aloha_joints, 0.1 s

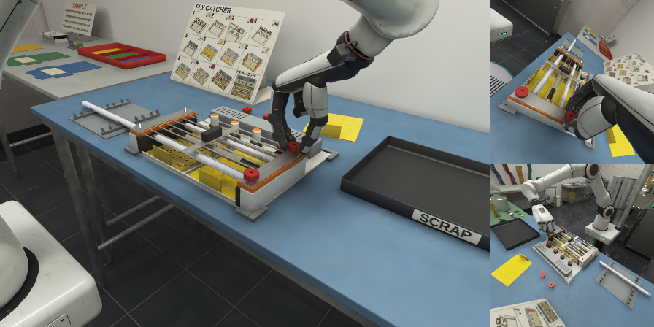R joints 30 32 80 2 103 -155, 589 -171 83, 0 1 -100, 10 99 1, 18, tips 21 46 176, 34 86 178, 9 85 177, -15 61 79, -31 59 72. Torso joints 416. Base. Camera 69 -472 380, 67 55 -50, 64 -77 1
[0.521, 0.563, 1.400, 0.026, 1.804, -2.699, 0.13, 0.021, 0.046, 0.176, 0.034, 0.086, 0.178, 0.009, 0.085, 0.177, -0.015, 0.061, 0.079, -0.031, 0.059, 0.072, 0.416, 0.000, 0.000, 0.000]

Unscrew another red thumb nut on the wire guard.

[0.518, 0.564, 1.398, 0.023, 1.804, -2.688, 0.02, 0.021, 0.052, 0.174, 0.033, 0.083, 0.177, 0.009, 0.082, 0.176, -0.015, 0.062, 0.079, -0.030, 0.059, 0.072, 0.416, 0.000, 0.000, 0.000]
